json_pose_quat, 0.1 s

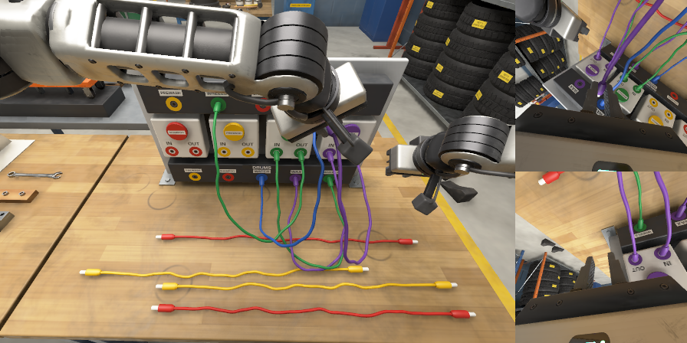R 479 -316 184, 55 -12 -83, 16 99 -3, 25. L 448 -124 326, 54 -45 -71, -1 84 -54, 13. Base. Head 0 46. Camera 120 0 555, 70 0 -72, 0 -100 0
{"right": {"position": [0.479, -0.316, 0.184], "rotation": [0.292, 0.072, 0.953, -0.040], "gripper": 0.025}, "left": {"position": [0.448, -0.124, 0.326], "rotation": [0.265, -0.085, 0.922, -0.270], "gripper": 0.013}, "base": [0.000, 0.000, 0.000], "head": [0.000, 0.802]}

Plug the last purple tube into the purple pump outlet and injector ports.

{"right": {"position": [0.477, -0.361, 0.176], "rotation": [0.267, 0.136, 0.951, -0.075]}, "left": {"position": [0.464, -0.147, 0.318], "rotation": [0.264, -0.083, 0.920, -0.276], "gripper": 0.000}}
